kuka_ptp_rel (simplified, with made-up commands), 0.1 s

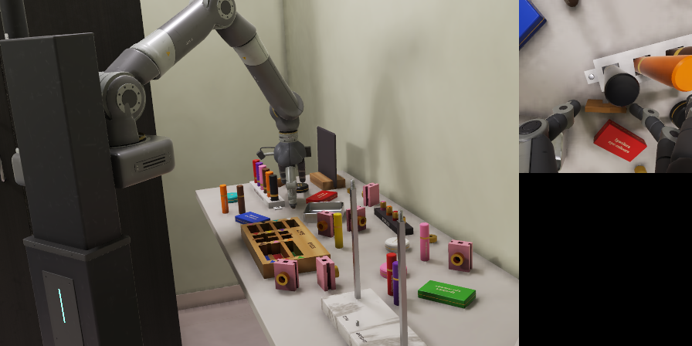R joints 6 56 -2 89 -5 39 -53, 660 -72 35, 2 1 -100, 84 54 2, 81, tips 0 -54 176, 30 125 157, 0 51 178, -30 125 156. Torso joints 824. Base. Camera -909 -1161 593, 77 59 -24, 59 -80 -8

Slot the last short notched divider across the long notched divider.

GRIP(76.7)
SET_thumb({thumb_x 0.0, thumb_y 3.6, thumb_z 0.0})
SET_middle({middle_x 0.0, middle_y -4.4, middle_z -0.3})
